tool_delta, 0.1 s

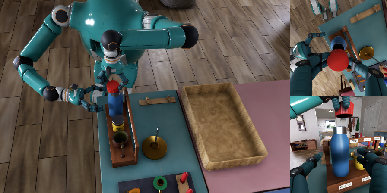R -144 919 718, 100 1 -6, -6 -1 -100, 92, tips 0 -55 145, 12 54 147, -12 54 147. L -85 794 695, -1 100 -1, 95 1 -32, 43, tips 0 30 145, 12 -29 146, -12 -31 147. Base. Camera 1069, 5 78 63, 100 -6 0

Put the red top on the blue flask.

R500501508500500500492t500508500i500495500m500496500 L500500500500500500485t500477493i500517496m500520495 B500500500
